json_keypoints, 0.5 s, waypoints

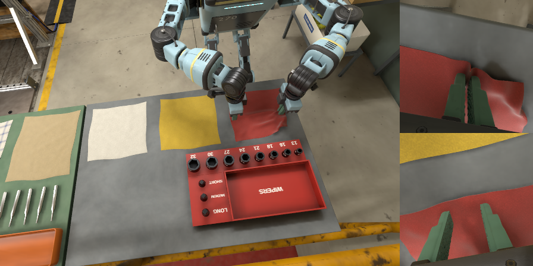R 621 -114 35, 0 7 -100, -100 4 0, 36. L 630 91 14, 1 -5 -100, 100 -5 1, 5. Base. Camera 1029 -267 775, -42 0 -91, 12 99 -6
{"right": {"points": [621.3, -122.9, 155.1, 649.0, -115.6, 35.2, 593.2, -113.4, 35.5]}, "left": {"points": [629.1, 97.1, 133.9, 642.5, 90.6, 14.2, 617.1, 91.8, 14.0]}, "base": [0.0, 0.0, 0.000]}

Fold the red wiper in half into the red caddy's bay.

{"right": {"points": [621.9, -122.8, 154.7, 649.5, -115.5, 34.9, 593.7, -113.3, 35.2]}, "left": {"points": [627.4, 98.2, 142.0, 640.0, 91.3, 22.2, 615.2, 92.5, 22.1]}}
